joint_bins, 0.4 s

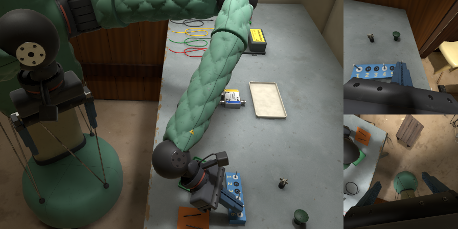R joints 111 34 -86 112 -68 98 -100, 640 -39 282, 0 0 -100, 0 -100 0, 110. L joints 110 36 -122 106 48 -85 115, 884 243 58, 63 49 -60, 61 -79 0, 2. Torso joints 493. Camera 1074 -87 713, -58 41 -70, 58 81 0

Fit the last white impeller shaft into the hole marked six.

128 128 128 128 128 128 128 255 127 128 128 128 127 128 129 9 128
